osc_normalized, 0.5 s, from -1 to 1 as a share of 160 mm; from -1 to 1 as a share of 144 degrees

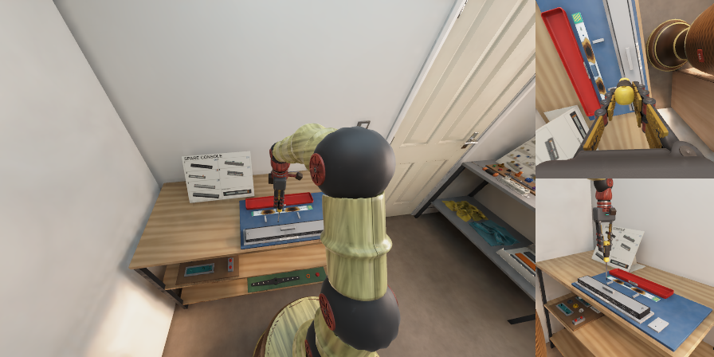R 549 -100 249, -1 -1 -100, -91 42 0, 30. Camera 55 159 901, 68 -28 -67, -38 -93 0

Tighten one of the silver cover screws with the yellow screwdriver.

[-0.002, 0.816, 0.054, 0.002, 0.000, 0.403, 1.00]
